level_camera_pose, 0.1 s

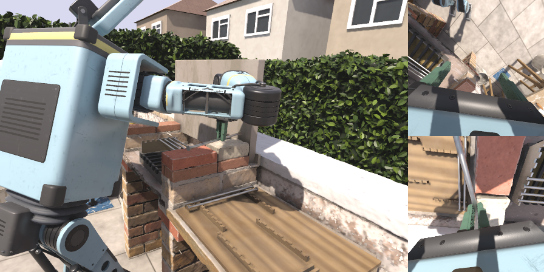R 80 255 939, 0 100 0, -76 0 65, 9. L -563 106 1220, 0 100 0, -91 0 41, 110. Base. Camera 506, 1 26 97, 100 -5 0
R520564485500600500424500565009 L359526555500600500409500541110 B500500500

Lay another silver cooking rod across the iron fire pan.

R512563498500600500413500549000
